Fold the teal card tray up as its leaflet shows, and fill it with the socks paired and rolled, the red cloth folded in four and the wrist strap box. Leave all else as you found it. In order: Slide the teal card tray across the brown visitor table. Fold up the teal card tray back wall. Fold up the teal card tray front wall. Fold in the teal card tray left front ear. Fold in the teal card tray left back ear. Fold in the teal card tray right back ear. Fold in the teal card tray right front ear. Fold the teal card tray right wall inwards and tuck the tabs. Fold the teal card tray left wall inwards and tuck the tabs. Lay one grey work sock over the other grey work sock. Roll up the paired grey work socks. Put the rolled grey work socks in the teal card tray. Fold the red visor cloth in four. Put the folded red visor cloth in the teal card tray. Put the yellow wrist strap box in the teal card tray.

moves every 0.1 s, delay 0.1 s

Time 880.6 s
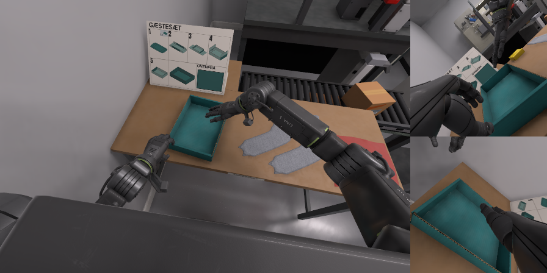C559 R521636349507600497409508542024t546587562i522620581m504626589r485622581l467601575e586591285 L469631318513590541472543414034t513484605i518438605m503437606r489437602l477436592e411609221 E508559

hold
Rm500499500
R502500498m500502497
Rm500503496
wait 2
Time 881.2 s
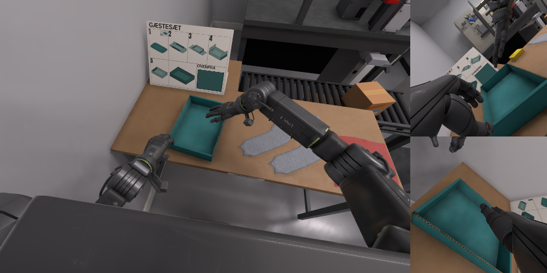C559 R521636349507600497409508542023t546587562i522620581m504626590r485622581l467601575e586591285 L469631318513590541472543414034t513484605i518438605m503437606r489437602l477436592e411609221 E508559

hold
hold
Rm500499500 B503494500
Rm500503496 B509483500
B516470500
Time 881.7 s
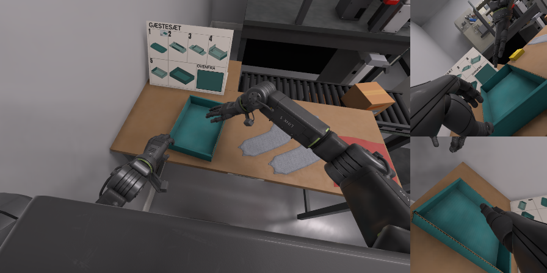C559 R522636349508600497409508542023t546587562i522620581m504625591r485622581l467601575e587591285 L469631318514590541472543414034t513484605i518438605m503437606r489437602l477436592e411609221 E508559

B521459500
B526450500
B529444501
Rm500499500 L500500499 B530442501
